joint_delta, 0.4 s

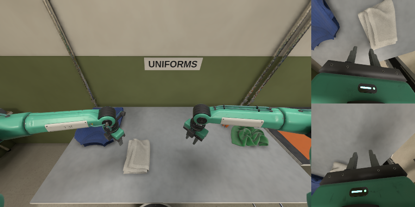R joints 87 50 -102 123 80 -79 -57, 462 -202 995, 0 0 -100, -75 -66 0, 36. L joints 83 53 -99 124 -102 81 39, 458 219 984, 0 1 -100, -56 -83 -1, 38. Torso joints 735. Base. Head 0 40. Camera 140 3 1536, 76 0 -64, 0 -100 0

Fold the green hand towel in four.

R500501500500500501499500 L500500500500499500501500 B501427501
